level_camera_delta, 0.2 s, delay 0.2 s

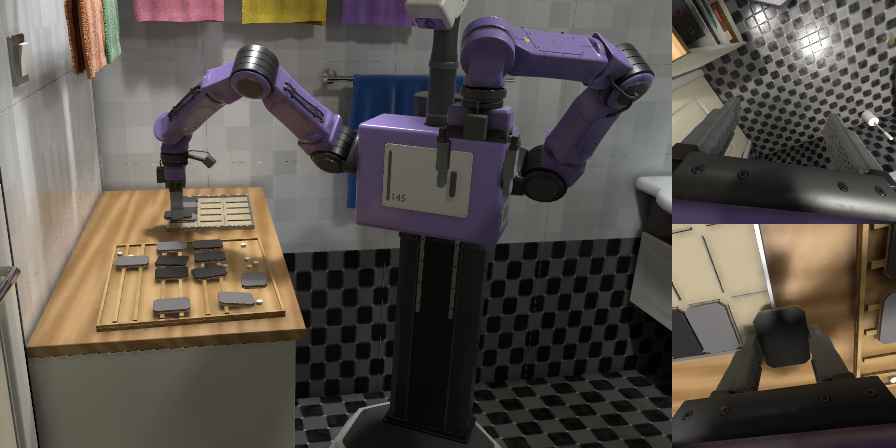R -393 535 1625, 0 100 -1, 20 -1 -98, 52. L 229 279 1028, 0 100 0, 92 0 -39, 94. Base. Camera 597, 1 33 95, 100 -3 0

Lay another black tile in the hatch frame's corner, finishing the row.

R503524539501502500492 L500500500 B500500500
